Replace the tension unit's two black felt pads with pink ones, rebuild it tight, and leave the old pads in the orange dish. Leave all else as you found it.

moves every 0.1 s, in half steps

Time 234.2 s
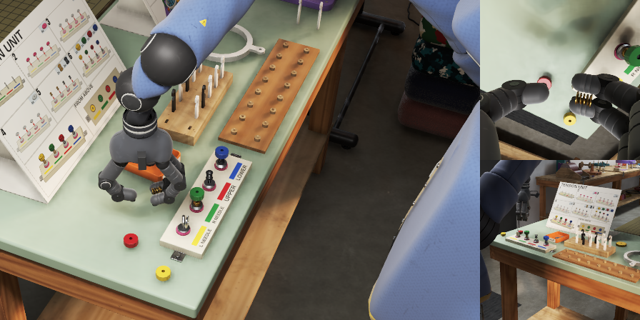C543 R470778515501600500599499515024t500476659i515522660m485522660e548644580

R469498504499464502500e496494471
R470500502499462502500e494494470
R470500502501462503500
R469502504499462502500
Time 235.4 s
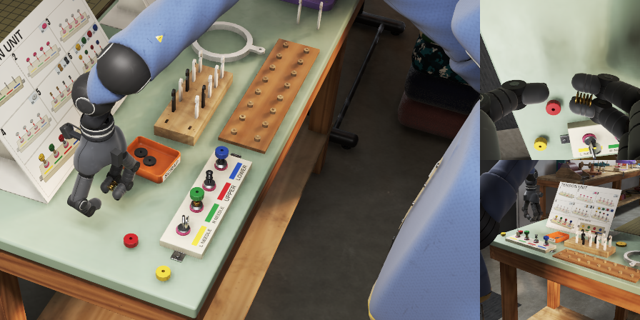C543 R451785517500600500554500584024t500476659i515522660m485522660e541650570

R492526499500464500500e480530503
R494528498500464500500e482530504
R498528499500478500500e481532512
R503528499500492500500e481534517
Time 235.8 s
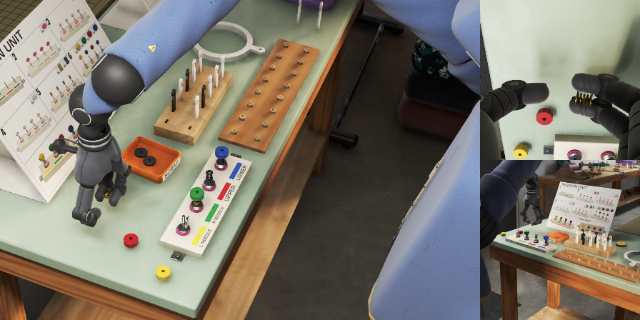C543 R450790517500600500537500593024t500476659i515522660m485522660e537656571

R503524499e485528512
R503520499
R503510499
hold
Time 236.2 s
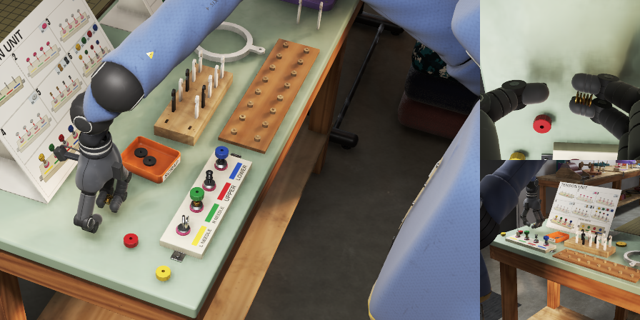C543 R450795518500600500536500593024t500476659i515522660m485522660e535659573

R501498498
R501498498
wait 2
Rt500496500i500504500m500504500
Rt500488501i500513501m500513501
Rt500485507i500520513m500520513
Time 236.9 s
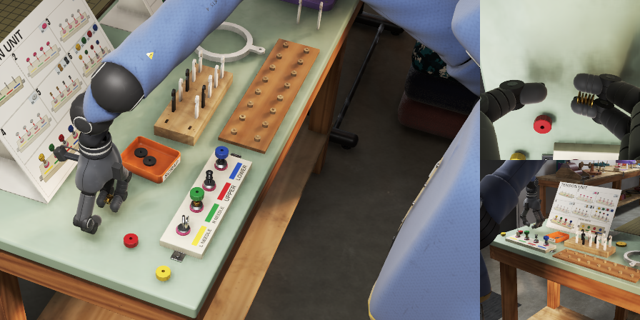C543 R450795518500600500536500593028t500474659i515524660m485524660e535660573

Rt500483514i500514512m500514512
Rt500490512i500507509m500507509
Ri500504505m500504505
hold
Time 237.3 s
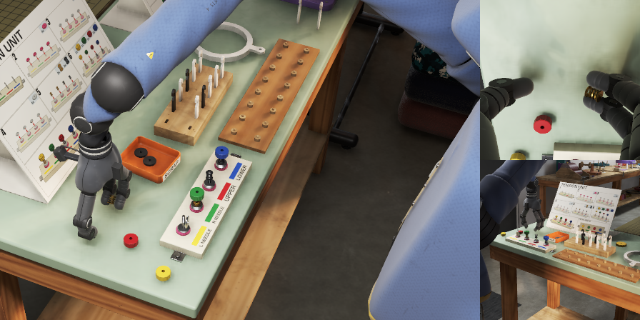C543 R450795518500600500536500593064t500456673i515542673m485542674e535660573

hold
Rm500501500
Rt500498500
hold
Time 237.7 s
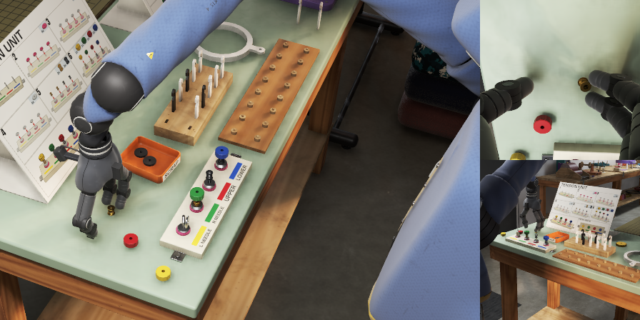C543 R450795518500600500536500593067t500455673i515544675m485545675e535660573

hold
R503486499t500502496i500498496m500497496
R501472498t500507492i500489485m500489485
R501460498t500512486i500489486m500488486
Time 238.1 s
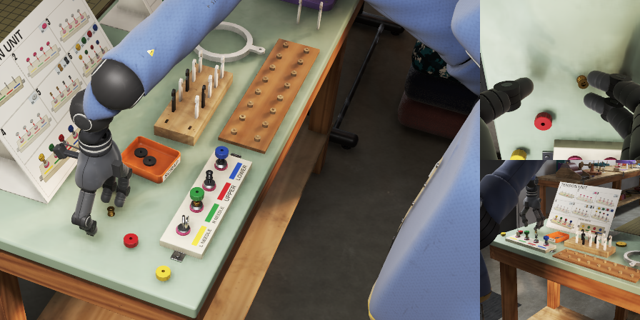C543 R450793517500600500536500593060t500457669i515539670m485539670e536658573

R504456499500504500500t500511491i500496496m500496496
R519454500502522501500t500501501i500503504m500503504
R539458499502544501500t500493505i500499498m500499498
R561470494500560500500t500497498
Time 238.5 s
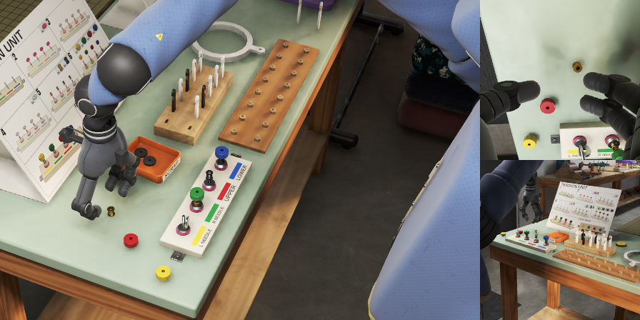C543 R453784517500600501551500586050t500463665i515535665m485535665e540654576

R579482494498568499500t500503494
R587492493500572500500t500506494i500498498m500498498
R589496494501574498500e515512559
R590500492501574498500i500498500m500499500e515512554
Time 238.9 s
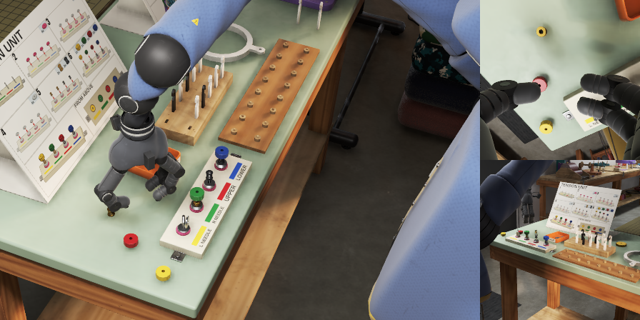C543 R471782516499600500587501549042t500467658i515532660m485531660e544655590

R590500492501572498500i500499500
R588500491501572498500t500501500i500498500m500498500
R581498493499568497500t500501501i500499500m500499500
R566498494499556497500
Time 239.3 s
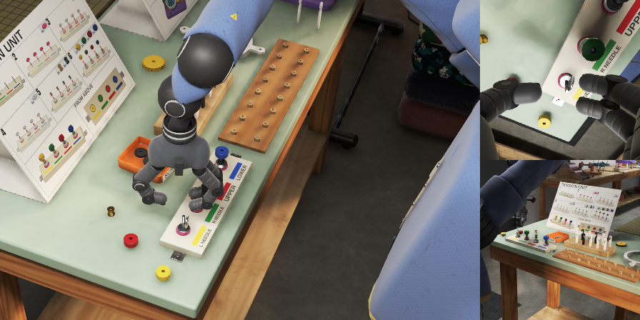C543 R489782515499600500600501499040t500468658i515530660m485530660e547658601

R547500493501538498500i500501500
R525500496501520498500
hold
hold
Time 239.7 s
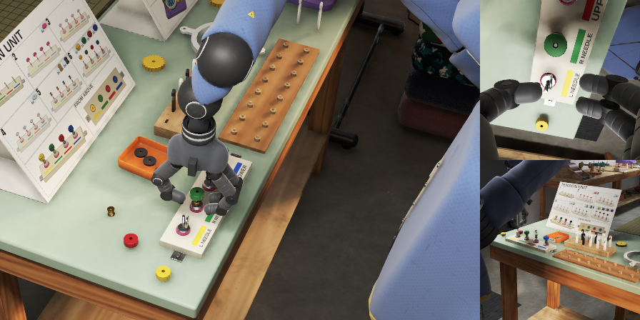C543 R495782515499600500598501480040t500468659i515531660m485530660e548659604

hold
R501518496e491508495
R501536496
R501544496
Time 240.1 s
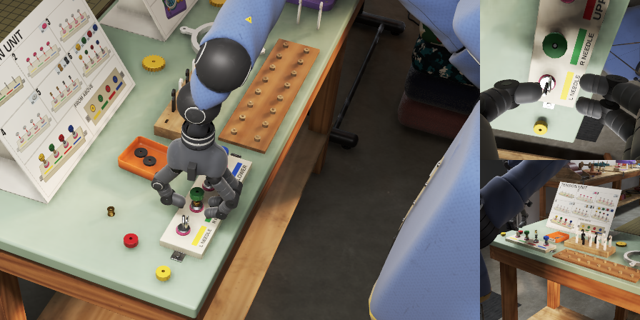C543 R495786515500600500598500481040t500468659i515531660m485530660e546661604

R501540498
R501534498
R503528497
R504518495
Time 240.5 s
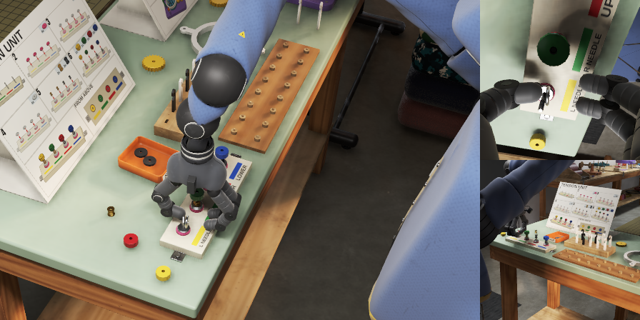C543 R495794515500600500598500481040t500468659i515531660m485530660e543666604

R504508495
R505500498
R507498498
R508498496
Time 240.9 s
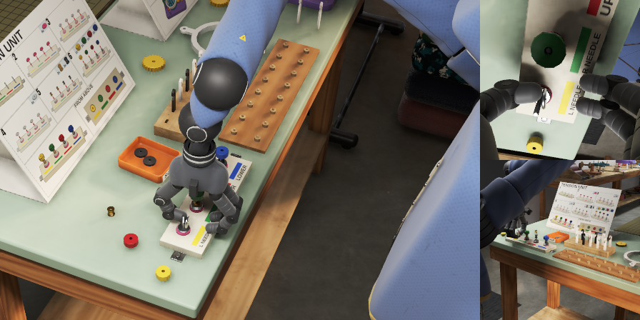C543 R496795515500600500598500481040t500468659i515531660m485530660e543667604

R506498496
R503498497
hold
hold
